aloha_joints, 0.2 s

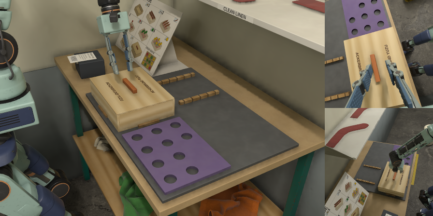R joints -23 17 -8 119 -24 52 121, 420 8 173, 1 -37 -93, -100 0 -1, 40. Torso joints 371. Base. Camera 27 -1028 700, 40 74 -54, 88 -47 0
[-0.408, 0.290, -0.148, 2.085, -0.413, 0.908, 2.113, 0.29, 0.371, 0.000, 0.000, 0.000]

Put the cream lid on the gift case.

[-0.353, 0.143, -0.139, 2.133, -0.304, 0.956, 1.979, 0.29, 0.371, 0.000, 0.000, 0.000]
